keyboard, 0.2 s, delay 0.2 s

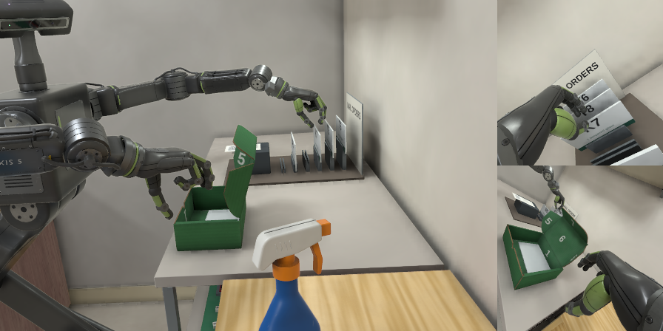R -135 292 782, 29 92 25, 72 -38 57, 76, tips 15 1 124, 24 92 125, 7 92 126, -10 40 66, -21 39 60. L 192 298 1402, 35 94 -2, -94 35 3, 14, tips 15 -32 125, 24 -62 125, 6 -62 125, -10 -40 66, -21 -39 60. Base. Camera 1272, -2 29 96, 100 7 0

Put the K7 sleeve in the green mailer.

-
